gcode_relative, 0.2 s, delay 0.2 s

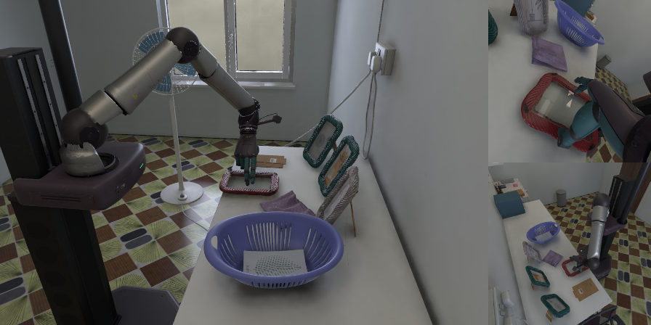R 469 281 35, 6 -5 -100, 1 -100 5, 96, tips 15 3 117, 24 130 110, 4 111 125, -9 33 68, -20 34 62. Camera 602 -779 617, -14 88 -45, 99 14 -2

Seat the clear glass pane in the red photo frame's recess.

G91 G1 X-11.6 Y16.2 Z0.9 A-2.2 B1.1 C4.5 S96.0
